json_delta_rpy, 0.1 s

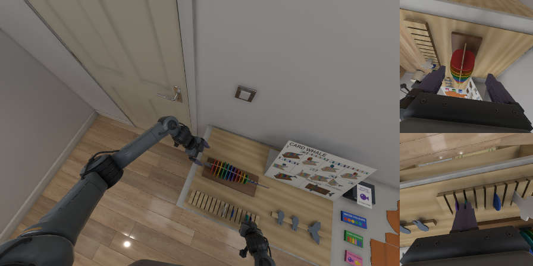R 132 -255 77, 25 -6 -97, 23 97 0, 3. L 440 18 219, -14 -51 -85, 97 -26 -1, 94. Base. Camera 218 8 1041, 39 5 -92, 13 -99 0

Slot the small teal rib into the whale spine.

{"right": {"position": {"x": 5.6, "y": -0.6, "z": 8.5}, "grip": 0.00}}
